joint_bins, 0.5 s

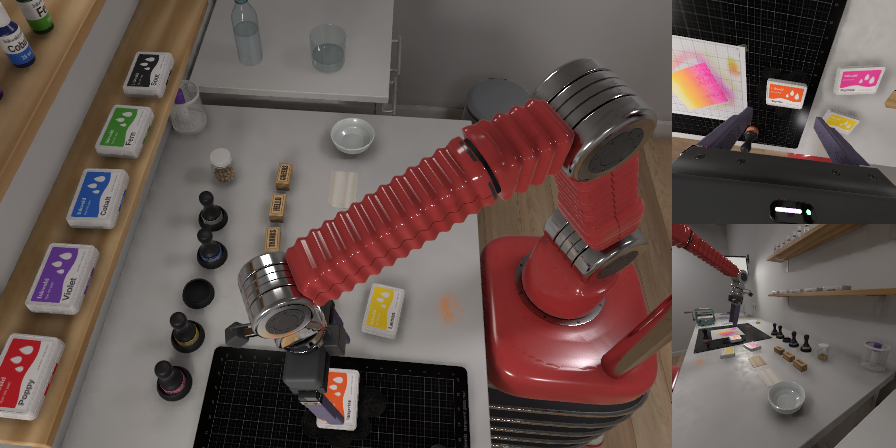R joints -29 21 93 8 80 26, 441 274 131, -26 1 -97, 1 -100 -1, 115. Camera 413 553 975, 6 -55 -83, -100 -9 -1

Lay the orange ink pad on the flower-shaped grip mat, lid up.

done
